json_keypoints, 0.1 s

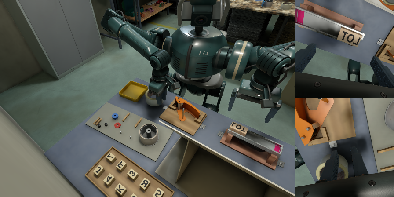R 366 -35 943, -1 1 -100, 99 -12 -1, 25. L 352 301 1009, 0 0 -100, 0 -100 0, 110. Base. Camera 869 229 1513, -59 -40 -70, -49 87 -7
{"right": {"points": [367.1, -35.8, 1063.3, 344.0, -32.3, 943.4, 389.0, -37.9, 943.1]}, "left": {"points": [352.3, 301.0, 1129.4, 352.5, 236.0, 1009.4, 352.4, 366.0, 1009.4]}, "base": [0.0, 0.0, 0.000]}

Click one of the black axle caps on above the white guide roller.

{"right": {"points": [403.7, -75.3, 1054.1, 380.7, -71.9, 934.3, 425.7, -77.3, 934.0]}, "left": {"points": [352.4, 301.0, 1129.1, 352.5, 236.1, 1009.0, 352.4, 366.1, 1009.1]}, "base": [-0.1, 0.0, 0.000]}
